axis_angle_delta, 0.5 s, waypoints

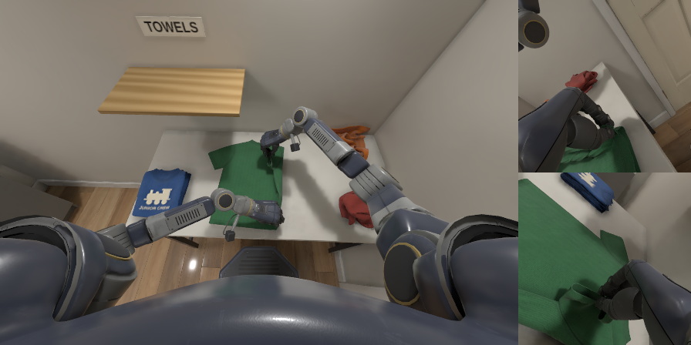R 555 -45 65, 0 0 -100, 10 100 0, 0, tips 15 43 125, 22 53 126, 3 49 126, -13 47 122, -27 49 109. L 261 -62 33, -4 -34 -94, 11 93 -34, 0, tips 15 -40 125, 22 -53 126, 8 -51 126, -13 -47 122, -28 -49 109. Base. Head 0 60. Camera 100 0 695, 50 0 -87, 0 -100 0

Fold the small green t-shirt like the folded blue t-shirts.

right position: 0.2 3.8 -2.8; rotation: 0.44 -0.89 -0.14 0.2; thumb: 0.6 4.3 -2.6; index: -0.3 -2.5 -1.3; middle: 0.2 -1.4 -0.8; ring: 0.0 0.0 0.0; little: 0.0 0.0 0.0
left position: 0.1 1.3 -0.4; rotation: -1.00 0.10 0.02 7.5; thumb: 0.6 -4.4 -2.6; index: -0.3 2.7 -1.3; middle: -0.3 1.2 -0.7; ring: 0.0 0.0 0.0; little: 0.0 -0.1 0.0
head: -0.1 -0.1
